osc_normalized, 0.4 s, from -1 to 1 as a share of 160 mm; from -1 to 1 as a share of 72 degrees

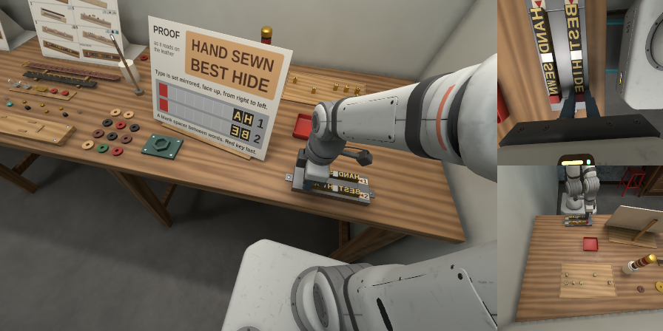R 316 102 37, 0 0 -100, -100 -6 0, 17. Base. Camera -8 170 542, 54 16 -83, 29 -96 0

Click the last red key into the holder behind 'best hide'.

[0.000, 0.000, 0.000, 0.003, 0.000, -0.002, 0.34, 0.000, 0.000, 0.000]
